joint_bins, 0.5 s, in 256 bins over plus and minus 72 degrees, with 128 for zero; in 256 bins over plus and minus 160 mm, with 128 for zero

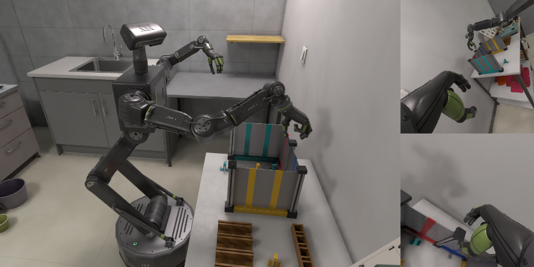R joints 81 18 -48 57 40 -82 26, 701 -177 263, 3 -1 -100, 100 -3 3, 46, tips 15 16 124, 23 76 125, 6 76 125, -10 41 62, -22 40 56. L joints 122 104 -92 103 131 -80 -44, 341 426 336, 22 -26 -94, -60 72 -35, 44, tips 15 -17 124, 23 -76 125, 6 -76 125, -10 -40 66, -21 -39 60. Torso joints 391. Base. Camera 427 -1115 793, -10 86 -50, 99 12 0

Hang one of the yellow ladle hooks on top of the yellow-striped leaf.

128 128 128 128 128 128 128 118 128 129 128 128 129 129 128 128 128 128 128 131 129 127 130 128 128 128 128 128 128 128 119 128 128 128 128 128 128 128 128 128 128 128 128 128 128 128 128 128 128 128
